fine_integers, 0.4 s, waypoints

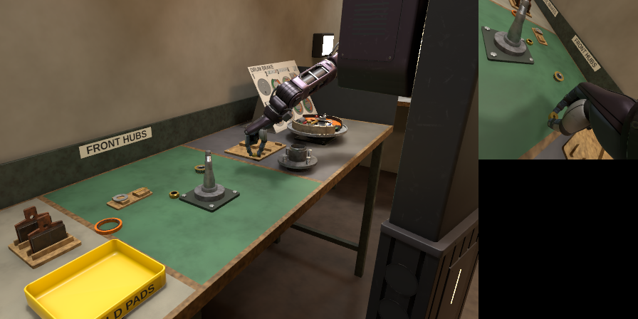R 421 18 58, 0 0 -100, 67 74 0, 4, tips 13 28 104, 13 52 106, 6 38 53, -8 35 48, -18 34 43. Base. Camera -311 668 412, 73 -58 -36, -63 -78 0
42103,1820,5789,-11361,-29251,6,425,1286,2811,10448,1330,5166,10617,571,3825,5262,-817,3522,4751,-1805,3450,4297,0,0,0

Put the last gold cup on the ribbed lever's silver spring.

48830,-11365,8683,-14027,-28107,-42,0,1379,3781,10120,1475,4100,10245,571,3826,5250,-837,3452,4812,-1775,3453,4287,8,-11,-3
